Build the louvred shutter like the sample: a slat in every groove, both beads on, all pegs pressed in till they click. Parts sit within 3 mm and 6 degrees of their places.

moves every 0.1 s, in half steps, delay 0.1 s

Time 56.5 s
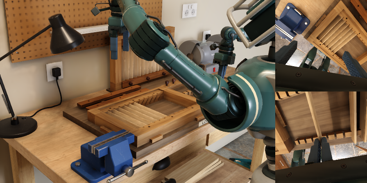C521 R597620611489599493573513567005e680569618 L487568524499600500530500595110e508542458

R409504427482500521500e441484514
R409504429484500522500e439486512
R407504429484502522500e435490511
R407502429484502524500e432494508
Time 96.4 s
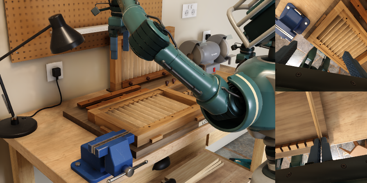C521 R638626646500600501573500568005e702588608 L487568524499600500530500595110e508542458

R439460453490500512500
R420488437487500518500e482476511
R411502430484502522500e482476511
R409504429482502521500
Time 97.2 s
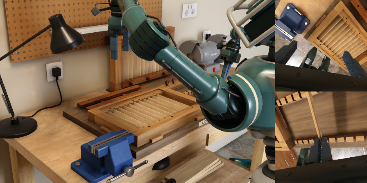C521 R604620620474595481569532564005e692579614 L487568524499600500530500595110e508542458

R409504429484502524500e458480517
R411502430484502524500e456480517
R410502432484500522500e450484520
R410502434484500522500e444490521
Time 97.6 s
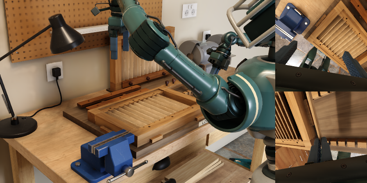C521 R584621604460586470563550559005e683574619 L487568524499600500530500595110e508542458

R416510435484502520500e438496520
R427518443489502516500e440494516
R446526458494500509500
R464532473497500506500
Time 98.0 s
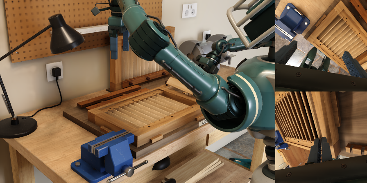C521 R566623591450578463557563554005e670572623 L487568524499600500530500595110e508542458

R482522489
hold
R500500500
hold
hold
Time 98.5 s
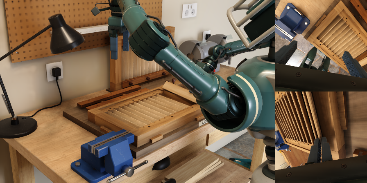C521 R563627588448577462556564553005e664572624 L487568524499600500530500595110e508542458

R496508497502500498500
R491514492
R494514489
R499508492500500498500
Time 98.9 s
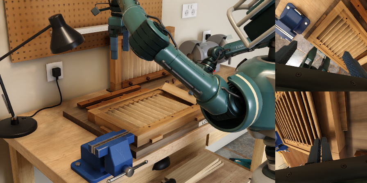C521 R562629587449577463556563554005e662572624 L487568524499600500530500595110e508542458

R503504494498498498500
R503502496498496498500
R500504498497494495500
R498506498495494495500
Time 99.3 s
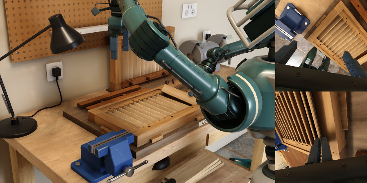C521 R562630586451578461556563554005e661572625 L487568524499600500530500595110e508542458

R496504497497496495500
R498502500498498498500
hold
hold
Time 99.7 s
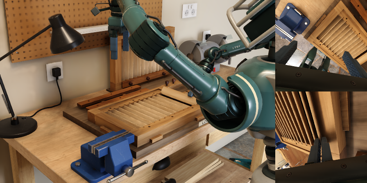C521 R561631586454578458556563554005e659573625 L487568524499600500530500595110e508542458

R500500500500500500510
R500500500500500500508
hold
hold
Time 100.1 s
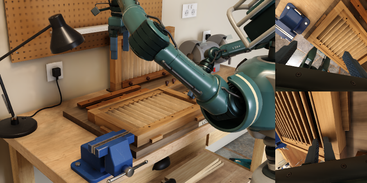C521 R561631586454578458556563554013e659573625 L487568524499600500530500595110e508542458

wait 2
R502496502
R510482510503500496500
R517466517508500491500
R516466515515500482500
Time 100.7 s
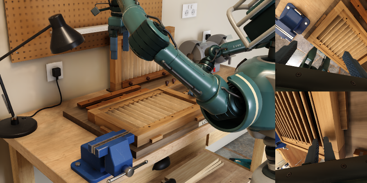C521 R563628587455579459558561555013e660573625 L487568524499600500530500595110e508542458

R508474510523500476500e468444486
R505478507525500474500e456438482
R507480505525500472500
R507478505525500472500
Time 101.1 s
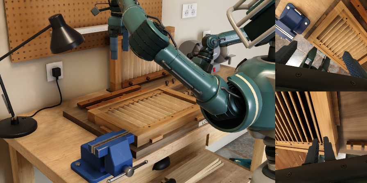C521 R565622589470592473567540563013e655562622 L487568524499600500530500595110e508542458

R507478505527500474500
R507478507527500474500
R507478507525500474500
R505480505518500479500
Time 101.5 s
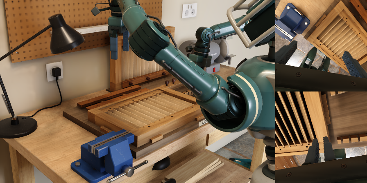C521 R567617591490599492573512568013e645551617 L487568524499600500530500595110e508542458

R504486503513500484500e472472477
R502494502508500491500
hold
R500500500
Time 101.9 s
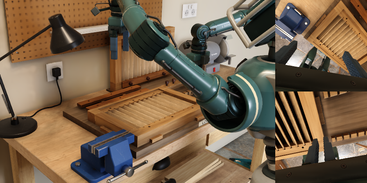C521 R567614591500600501573499568013e638546612 L487568524499600500530500595110e508542458

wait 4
R500500498
hold
hold
hold
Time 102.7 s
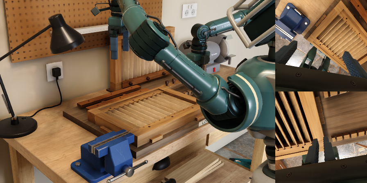C521 R567614591500600501573499568013e638546612 L487568524499600500530500595110e508542458

B500501503
B502506514
B503513529
B505520543
B506526554
